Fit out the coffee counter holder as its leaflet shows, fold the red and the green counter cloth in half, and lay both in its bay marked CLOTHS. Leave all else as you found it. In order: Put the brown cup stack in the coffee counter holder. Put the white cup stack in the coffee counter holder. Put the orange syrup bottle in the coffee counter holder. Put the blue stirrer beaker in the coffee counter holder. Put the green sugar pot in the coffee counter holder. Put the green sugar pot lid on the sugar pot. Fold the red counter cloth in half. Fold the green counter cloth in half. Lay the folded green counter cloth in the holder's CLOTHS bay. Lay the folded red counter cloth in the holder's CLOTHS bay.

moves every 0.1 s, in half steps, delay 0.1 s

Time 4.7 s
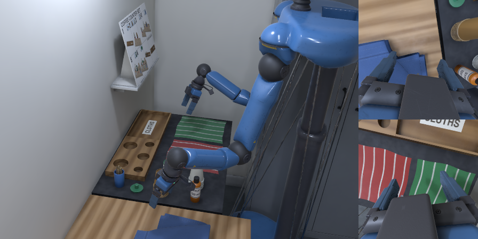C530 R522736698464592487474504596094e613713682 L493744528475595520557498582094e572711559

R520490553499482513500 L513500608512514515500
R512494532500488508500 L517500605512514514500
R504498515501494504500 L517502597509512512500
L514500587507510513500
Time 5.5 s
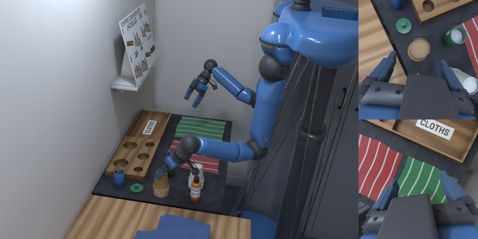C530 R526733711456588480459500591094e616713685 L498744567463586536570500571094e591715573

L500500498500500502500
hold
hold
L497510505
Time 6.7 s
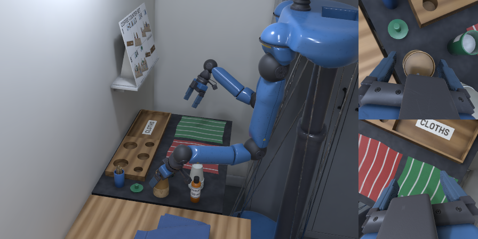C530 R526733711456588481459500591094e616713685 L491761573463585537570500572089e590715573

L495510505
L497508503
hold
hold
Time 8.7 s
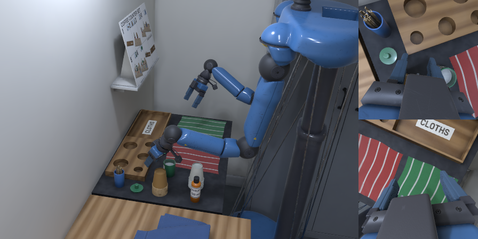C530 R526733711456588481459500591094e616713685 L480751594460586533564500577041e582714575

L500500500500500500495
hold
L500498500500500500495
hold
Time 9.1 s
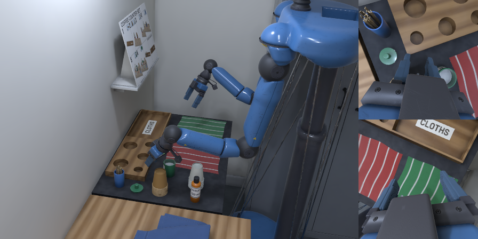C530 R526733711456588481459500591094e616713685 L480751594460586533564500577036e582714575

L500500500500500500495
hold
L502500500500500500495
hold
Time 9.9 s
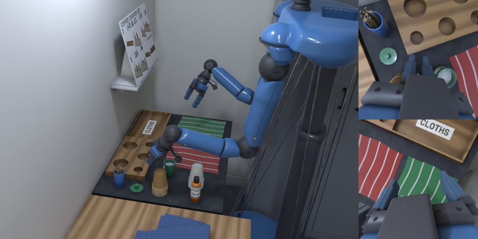C530 R526733711456588481459500591094e616713685 L480751594460586533564500577016e582714575

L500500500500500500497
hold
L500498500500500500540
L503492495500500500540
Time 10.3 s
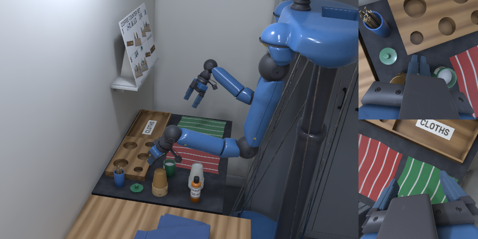C530 R526733711456588481459500591094e616713685 L480751594460586533564500577006e582714575

L508484490500502500540
L513470480500502500540
L521454468500504500540
L528444456500504500540
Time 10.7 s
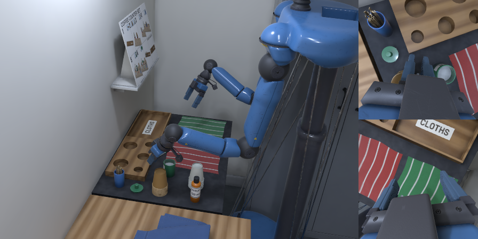C530 R526733711456588481459500591094e616713685 L481748591460586533564500577025e583714574

L532444446500506500540
L535464444500506500540
L536492441500506500500
L535516444500506500500
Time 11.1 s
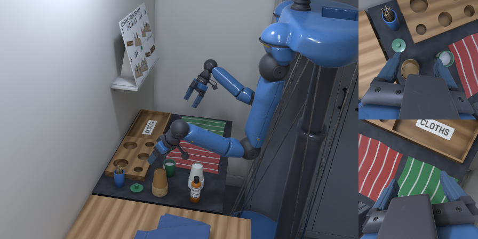C530 R526733711456588481459500591094e616713685 L488737580462585535567500574083e585714573

L532532448500504500500
L524532463500502500500
L513520478500502500500
L507510488
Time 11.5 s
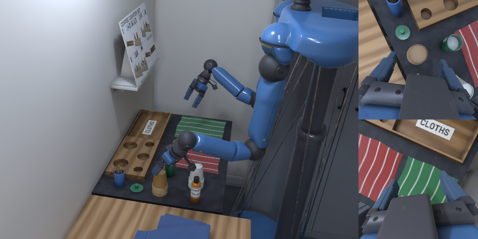C530 R526733710456588481459500591094e616713685 L495742569463585537570500572094e589715573

hold
hold
hold
L499508502
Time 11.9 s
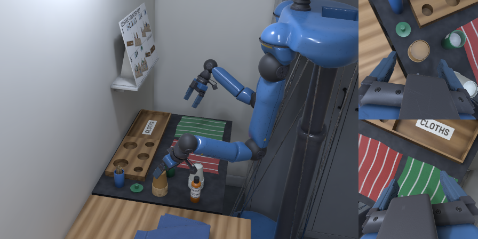C530 R526733711456588481459500591094e616713685 L496743568463585537570500571094e590715573

L496520507
L491536515
L484548519
L481552521
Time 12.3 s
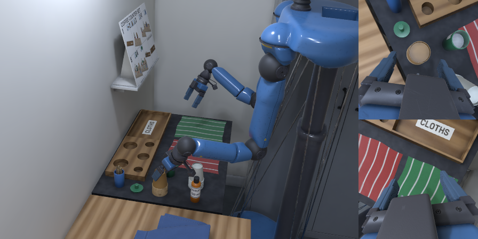C530 R526733711456588481459500591094e616713685 L494749570463585537570500571094e590715573

L479552522
L482542517
L486528512500498500467
L492518508
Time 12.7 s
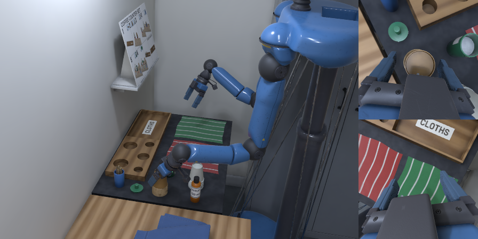C530 R526733711456588481459500591094e616713685 L490760574463585537570500571094e589715573

L495514505
L495510505
L497510505
hold
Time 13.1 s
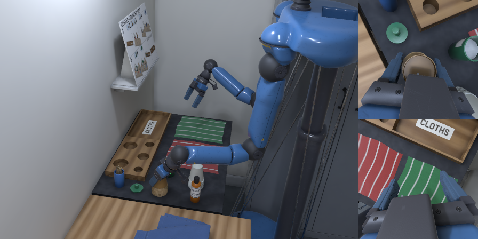C530 R526733711456588481459500591094e616713685 L489762576463585536570500572066e588715573

hold
hold
L499494502500500500504
L499480502
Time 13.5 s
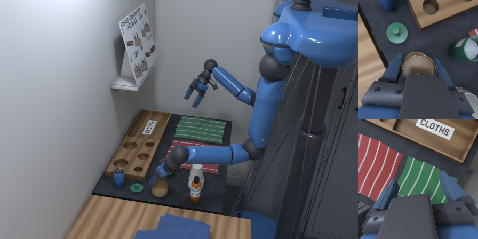C530 R527733711456588481459500591094e616713685 L489762576463585536570500572065e588715573

L496464507500498500500
L492456517500496500500
L479462540500494500500
L464472567500494500500
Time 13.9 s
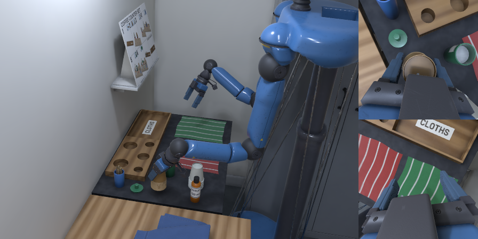C530 R526733711456588481459500591094e616713685 L487755579462585535568500573065e588715573

L454482586500492500500
L452488595500490500500
L450492595500490502500
L448494596500490502500
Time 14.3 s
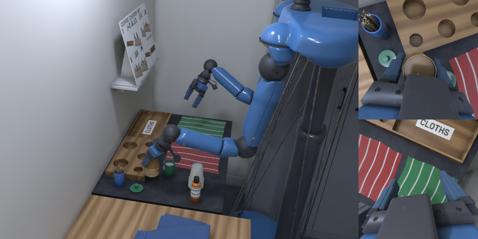C530 R526733711456588481459500591094e616713685 L477751598460586532563500578065e581714575

L450496595500490500500
L450496595500492500500
L451498597500492500500
L450500595500490500500
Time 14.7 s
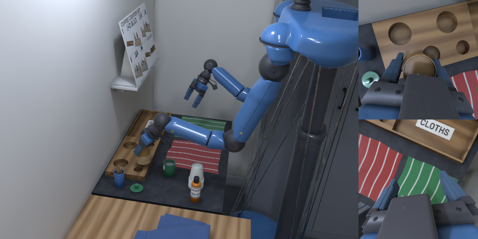C530 R526733710456588481459500591094e616713685 L465751620457586529557501582065e569711581

L450500595502490501500
L450498595502490501500
L452500593500490500500
L453500589500492500500
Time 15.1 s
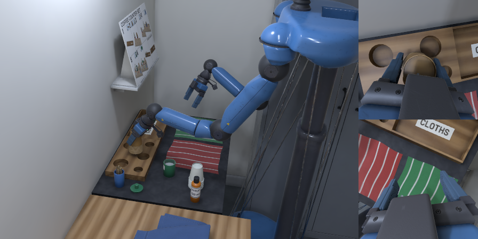C530 R526733711456588481459500591094e616713685 L454751641455585526550500586065e556704592

L461502572500494500500
L472504553500494500500
L486510526
L496512507
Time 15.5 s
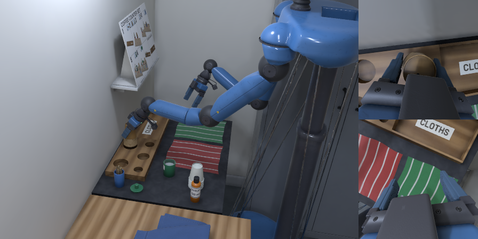C530 R526734711456588481459500591094e616713685 L447752656454586524546500589065e544694603

hold
L500500498
hold
hold
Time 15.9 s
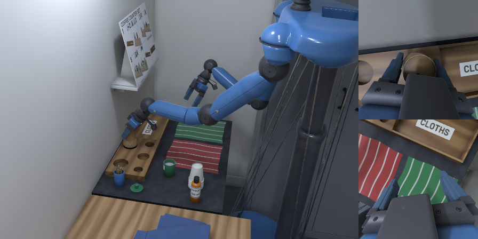C530 R526733710456588481459500591094e616713685 L446754656454585524546500589065e543693604

hold
L501502498
L502506493
L503510495
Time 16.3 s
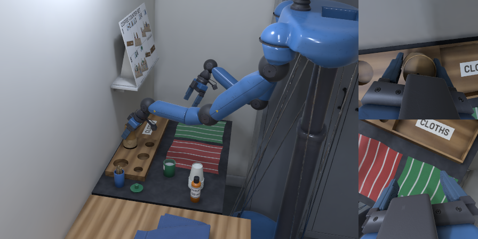C530 R526733711456588481459500591094e616713685 L447754656454585524546500589065e543693604

L501510498
L502510500
L500510500
L500510500
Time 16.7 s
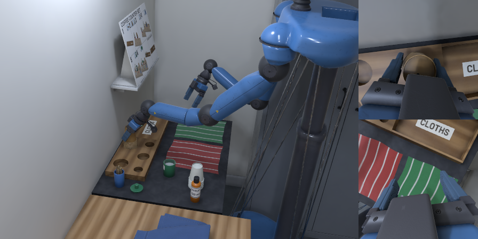C530 R526733711456588481459500591094e616713685 L447757655454585524546500589065e543693603

L500510500
L500510500
L502510500
L502510500
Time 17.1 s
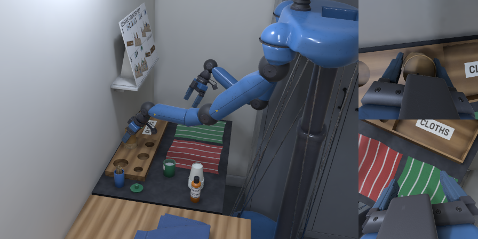C530 R526733711456588481459500591094e616713685 L447759655454585524546500589065e542692604

L500510500
hold
hold
L501502498500500500521
L501500498
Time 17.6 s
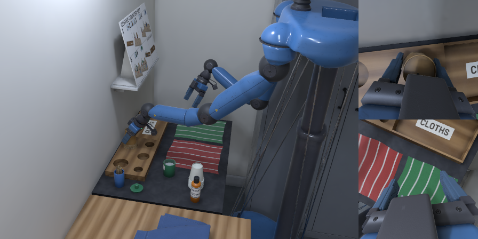C530 R526733711456588481459500591094e616713685 L447760656454585524546500589065e542692604

hold
L500500500
hold
hold
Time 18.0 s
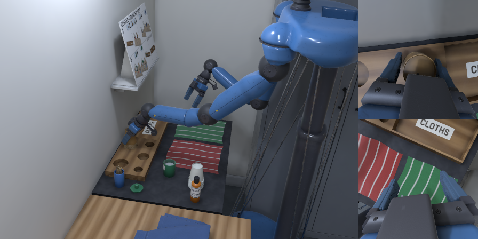C530 R526733711456588481459500591094e616713685 L447761655454585524546500589077e542692604

hold
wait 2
L511496495
L526492487
L547484475
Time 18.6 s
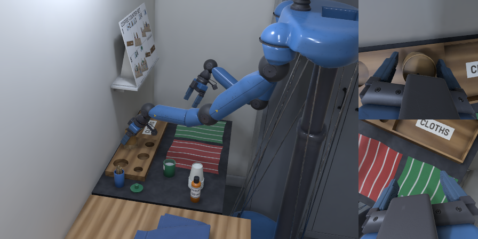C530 R526733711456588481459500591094e616713685 L448760655454585524546500589086e543693603

L565478465500498500508
L581476454500492500500
L586474449500484498500
L587476445500474498500
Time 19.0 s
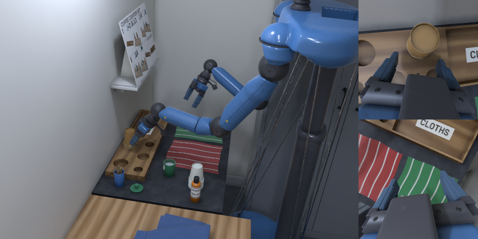C530 R526733711456588480459500591094e616713685 L461756648453585523544500590086e558705595

L585478443500466498500
L583478444501464496500
L580478442501464496500
L582480442499464496500
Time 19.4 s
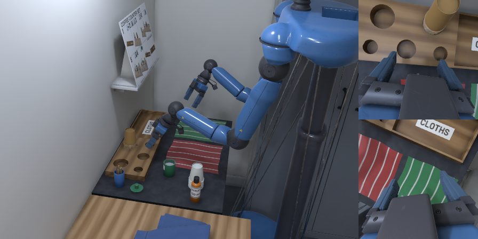C530 R526733711456588480459500591094e616713685 L480750635451586512522499598094e576712587

L583480444499464496500
L581478444499464496500
L581478444500464498500
L581480444501462498500
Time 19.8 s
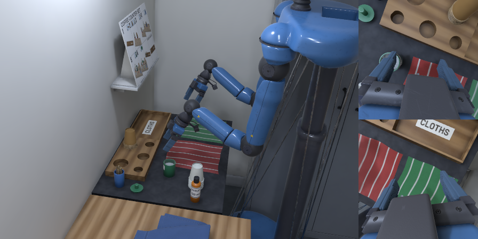C530 R526733711456588481459500591094e616713685 L498746623451587499495499600094e589715579

L580482442501462496500
L582482442499464496500
L583482444499464496500
L583482444499464496500
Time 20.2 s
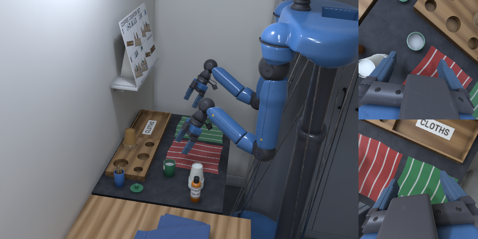C530 R526733711456588481459500591094e616713685 L516741610455588486468498595094e601715570

L580486442499464496500
L574492444501466496500
L564498451501470496500
L540510463500478498500
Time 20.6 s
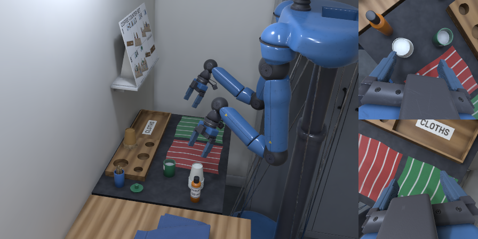C530 R526733711456588481459500591094e616713685 L533738598463589476444499583094e610713561

L516520475498486499500
L500526484500492498500
L491524490500496500500
L495514495500498500500
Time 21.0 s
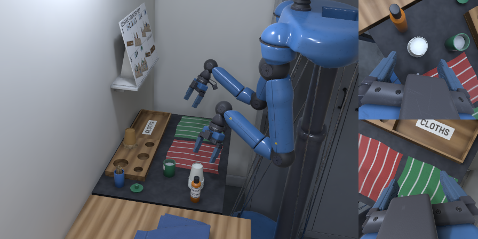C530 R526733710456588481459500591094e616713685 L538742591467590471434500575094e615711557

hold
hold
L497508497
L492518492
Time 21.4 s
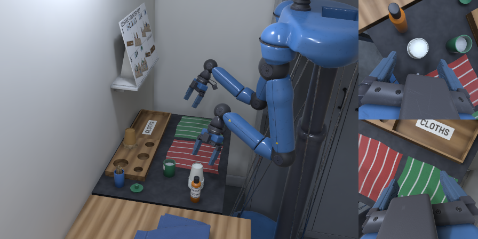C530 R526733711456588481459500591094e616713685 L538743591467590471434500575094e616711557

L484534487
L479546483
L478554479
L479554481
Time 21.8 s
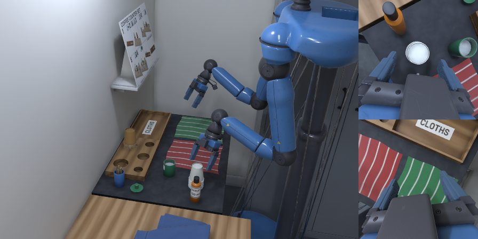C530 R526733711456588481459500591094e616713685 L534751588467590471434500575094e617711559

L484544486
L489532490500500500468
L492522494
L495514495
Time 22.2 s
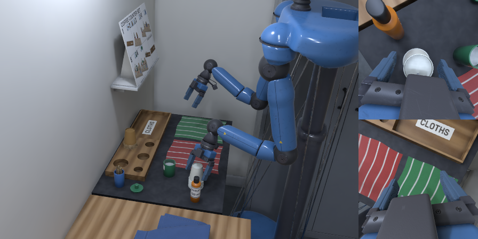C530 R526733711456588481459500591094e616713685 L531761584468590471434500575094e619711561

L495510497
L497510497
hold
hold
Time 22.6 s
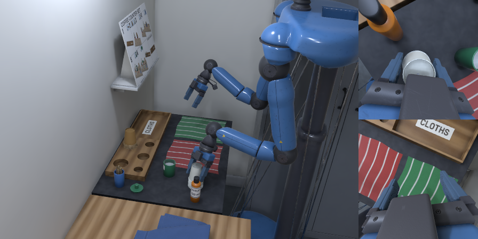C530 R526733711456588481459500591094e616713685 L530763584467590471434500575066e618711562

hold
L498494499500502500495
L497480497
L493462498500504500500
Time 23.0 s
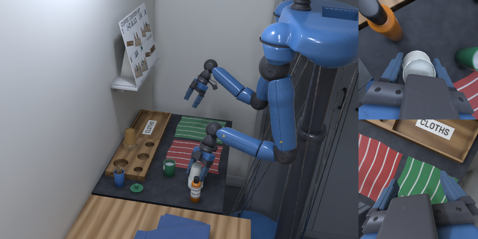C530 R526734711456588481459500591094e616713685 L530763584467590471434500575066e619711562

L485452500500506500500
L457458501500510500504
L425470499500514500500
L404482498500516500500
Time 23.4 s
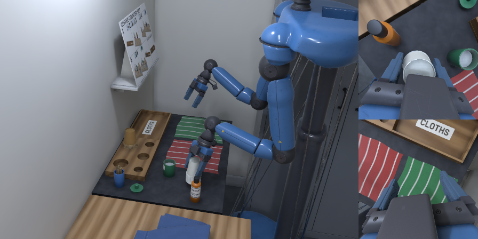C530 R526733710456588481459500591094e616713685 L525754583466590473438500578065e616712565

L396490498500516500500
L395496500500518500500
L395498502500518500500
L397496510500518502500
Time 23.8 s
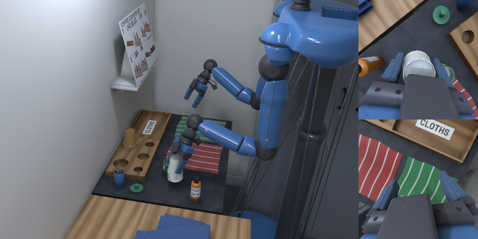C530 R526733711456588481459500591094e616713685 L502752583463590478449500586065e599715574

L398496520500518502500
L400498528500518500500
L400500538500518500500
L405498547500518502500
